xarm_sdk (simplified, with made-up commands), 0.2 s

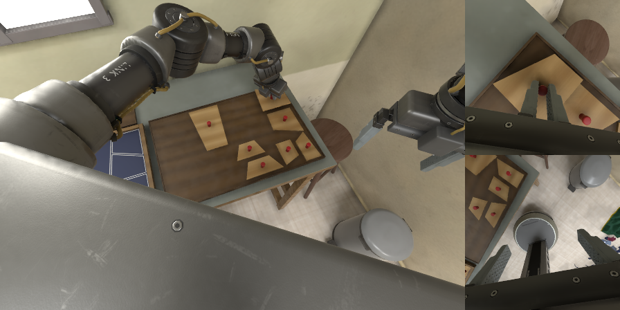R 370 -211 326, 0 1 -100, -8 -100 -1, 110. L 709 42 54, 37 -16 -91, -40 -92 0, 15. Base. Camera 112 18 667, 44 14 -89, 30 -95 0
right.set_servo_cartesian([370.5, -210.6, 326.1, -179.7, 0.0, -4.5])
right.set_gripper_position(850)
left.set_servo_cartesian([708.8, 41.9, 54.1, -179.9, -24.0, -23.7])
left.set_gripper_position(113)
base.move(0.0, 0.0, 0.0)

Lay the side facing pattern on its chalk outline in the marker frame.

right.set_servo_cartesian([369.8, -210.2, 326.5, -179.7, 0.0, -4.6])
left.set_servo_cartesian([682.0, 68.7, 83.2, -180.0, -23.8, -23.7])
left.set_gripper_position(68)
base.move(-0.2, 0.0, 0.0)
